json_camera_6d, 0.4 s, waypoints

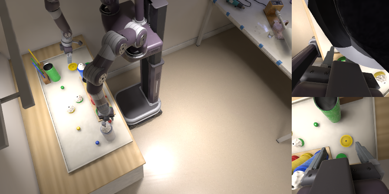R -570 -294 1431, -27 57 78, -43 -80 43, 94. L -250 147 1322, 0 46 89, -98 18 -10, 39. Base. Camera 2101, 0 -47 -88
{"right": {"position": [-0.570, -0.294, 1.431], "rotation": [-0.863, 0.216, -0.457, -0.427, -0.796, 0.429], "gripper": 0.094}, "left": {"position": [-0.250, 0.147, 1.322], "rotation": [0.206, 0.868, -0.452, -0.978, 0.183, -0.095], "gripper": 0.039}, "base": [0.000, 0.000, 0.000]}

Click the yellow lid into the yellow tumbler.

{"right": {"position": [-0.589, -0.263, 1.540], "rotation": [-0.887, 0.148, -0.436, -0.354, -0.825, 0.439], "gripper": 0.094}, "left": {"position": [-0.250, 0.147, 1.322], "rotation": [0.206, 0.868, -0.452, -0.978, 0.183, -0.095], "gripper": 0.039}, "base": [0.000, 0.000, 0.000]}
